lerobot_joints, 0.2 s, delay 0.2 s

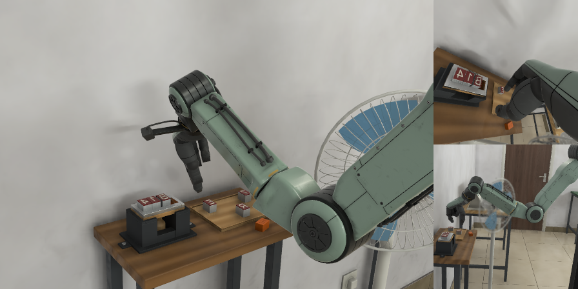R joints 6 30 91 -29 -90 20, 707 -169 144, -11 -20 -97, 78 -62 4, 25, tips 20 26 149, 19 87 150, 8 52 89, -14 48 79. Torso joints 699. Camera 57 592 563, 58 -75 -32, -78 -62 3
{"j1.pos": 6.4, "j2.pos": 29.6, "j3.pos": 90.6, "j4.pos": -29.3, "j5.pos": -90.0, "j6.pos": 19.9, "grip.pos": 21, "thumb_x.pos": 19.6, "thumb_y.pos": 25.7, "thumb_z.pos": 148.7, "index_x.pos": 19.5, "index_y.pos": 87.2, "index_z.pos": 149.9, "middle_x.pos": 8.0, "middle_y.pos": 52.0, "middle_z.pos": 88.9, "ring_x.pos": -13.7, "ring_y.pos": 48.4, "ring_z.pos": 79.4, "t1.pos": 698.8}

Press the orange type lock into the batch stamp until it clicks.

{"j1.pos": 18.3, "j2.pos": 17.1, "j3.pos": 103.0, "j4.pos": -19.5, "j5.pos": -84.3, "j6.pos": 42.3, "grip.pos": 21, "thumb_x.pos": 19.3, "thumb_y.pos": 24.9, "thumb_z.pos": 148.2, "index_x.pos": 19.2, "index_y.pos": 86.5, "index_z.pos": 149.6, "middle_x.pos": 7.9, "middle_y.pos": 52.3, "middle_z.pos": 89.3, "ring_x.pos": -13.7, "ring_y.pos": 48.6, "ring_z.pos": 79.0, "t1.pos": 698.8}
